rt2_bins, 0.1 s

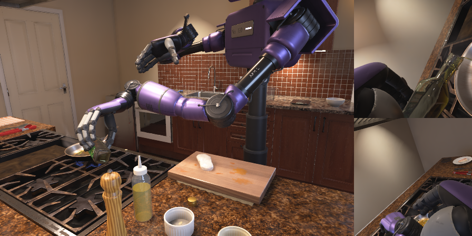R 624 42 468, 26 77 -58, 94 -35 -4, 168, tips 26 -19 216, 37 182 218, 7 183 219, -22 184 213, -49 181 180. L 938 272 121, 13 52 -84, -89 -32 -33, 55, tips 26 -41 217, 37 -122 219, 7 -123 219, -22 -119 213, -48 -122 191. Camera 794 1336 504, -20 -95 -25, -98 21 -3

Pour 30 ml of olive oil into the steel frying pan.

0 128 128 128 128 128 128 0 128 128 128 128 128 128 128 128 128 128 128 128 128 128 128 128 128 128 128 128 128 193 128 128 128 128 128 128 128 128 128 128 128 128 128 128 128
